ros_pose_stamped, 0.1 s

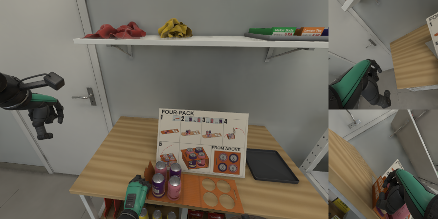R 455 27 901, 62 -41 -67, 74 0 68, 7, tips 18 29 106, 19 58 107, 6 44 68, -10 41 61, -21 40 55. L 471 260 1205, -1 0 -100, -100 -9 1, 37, tips 15 -11 112, 15 -82 113, 6 -43 74, -10 -41 66, -21 -39 59. Base. Camera 98 -11 1468, 86 -11 -50, -12 -99 0
right_pose: {position: {x: 0.4546, y: 0.0271, z: 0.9010}, orientation: {x: 0.698, y: 0.590, z: 0.113, w: 0.390}}
right_gripper: {position: 0.0073}
right_thumb: {thumb_x: 0.0182, thumb_y: 0.0288, thumb_z: 0.1061}
right_index: {index_x: 0.0186, index_y: 0.0584, index_z: 0.1072}
right_middle: {middle_x: 0.0061, middle_y: 0.0436, middle_z: 0.0682}
right_ring: {ring_x: -0.0099, ring_y: 0.0411, ring_z: 0.0606}
right_little: {little_x: -0.0210, little_y: 0.0403, little_z: 0.0549}
left_pose: {position: {x: 0.4706, y: 0.2600, z: 1.2047}, orientation: {x: 0.737, y: -0.676, z: -0.005, w: 0.001}}
left_gripper: {position: 0.0370}
left_thumb: {thumb_x: 0.0152, thumb_y: -0.0108, thumb_z: 0.1124}
left_index: {index_x: 0.0148, index_y: -0.0823, index_z: 0.1133}
left_middle: {middle_x: 0.0061, middle_y: -0.0434, middle_z: 0.0739}
left_ring: {ring_x: -0.0096, ring_y: -0.0405, ring_z: 0.0658}
left_little: {little_x: -0.0211, little_y: -0.0392, little_z: 0.0592}
base: {forward: 0.0000, left: 0.0000, turn_left: 0.000}

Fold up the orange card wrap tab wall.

right_pose: {position: {x: 0.4518, y: 0.0160, z: 0.9030}, orientation: {x: 0.737, y: 0.530, z: 0.094, w: 0.409}}
right_gripper: {position: 0.0035}
right_thumb: {thumb_x: 0.0172, thumb_y: 0.0318, thumb_z: 0.1051}
right_index: {index_x: 0.0187, index_y: 0.0559, index_z: 0.1060}
right_middle: {middle_x: 0.0061, middle_y: 0.0436, middle_z: 0.0662}
right_ring: {ring_x: -0.0099, ring_y: 0.0421, ring_z: 0.0596}
right_little: {little_x: -0.0210, little_y: 0.0403, little_z: 0.0539}
left_pose: {position: {x: 0.4706, y: 0.2595, z: 1.2047}, orientation: {x: 0.737, y: -0.676, z: -0.005, w: 0.001}}
left_gripper: {position: 0.0371}
left_thumb: {thumb_x: 0.0146, thumb_y: -0.0112, thumb_z: 0.1119}
left_index: {index_x: 0.0146, index_y: -0.0826, index_z: 0.1130}
left_middle: {middle_x: 0.0062, middle_y: -0.0435, middle_z: 0.0737}
left_ring: {ring_x: -0.0096, ring_y: -0.0406, ring_z: 0.0658}
left_little: {little_x: -0.0209, little_y: -0.0391, little_z: 0.0593}
